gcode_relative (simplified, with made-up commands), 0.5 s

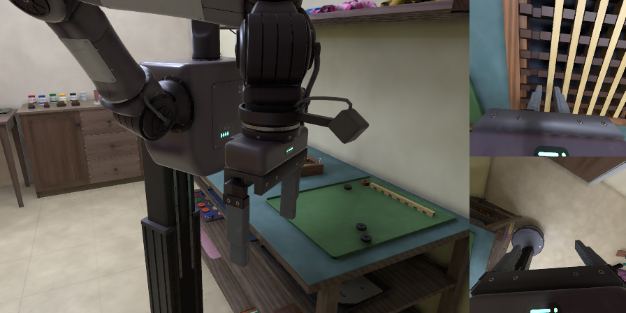R 433 -357 389, 0 0 -100, 0 -100 0, 110. L -11 732 86, 0 0 -100, -79 61 0, 23. Base. Camera 600 -668 608, -53 78 -34, 82 57 0

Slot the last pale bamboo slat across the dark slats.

T1 G91 G1 X0.5 Y0.2 Z-0.1
T2 G91 G1 X116.4 Y-8.8 Z17.8 A0.2 B0.1 C24.2 S18.2
